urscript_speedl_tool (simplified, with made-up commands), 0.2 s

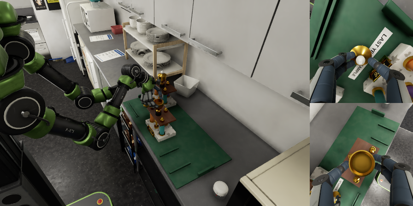R 14 629 805, 43 86 -25, -49 -1 -87, 54, tips 0 -36 145, 12 35 147, -12 35 147. L -57 811 1043, 0 100 -1, 57 0 82, 30, tips 0 24 145, 12 -23 146, -12 -22 146. Base. Camera 1856, 0 62 78, 100 1 0

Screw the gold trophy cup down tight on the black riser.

right: speedl(in_tool([0.000, 0.002, -0.001, 1.07, 0.01, -1.88]), a=5)
right: rq_move(137)
right: set_thumb([0.000, -0.007, 0.000])
right: set_index([0.000, 0.006, 0.000])
right: set_middle([0.000, 0.006, 0.000])
left: speedl(in_tool([0.000, 0.000, 0.000, 0.00, 0.00, 0.00]), a=5)
left: rq_move(194)
left: set_thumb([0.000, 0.000, 0.000])
left: set_index([0.000, 0.000, 0.000])
left: set_middle([0.000, 0.000, 0.000])
set_base([0.000, 0.000, 0.00])
